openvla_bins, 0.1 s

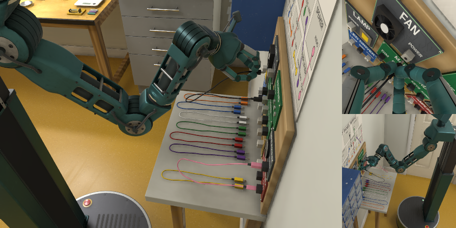R 228 -122 794, 82 37 43, 11 64 -76, 1, tips 0 -13 152, 1 1 146, -11 6 152. Camera 746, -6 -72 -69

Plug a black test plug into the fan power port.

128 128 128 128 128 128 0 128 128 128 128 128 128 128 128 128
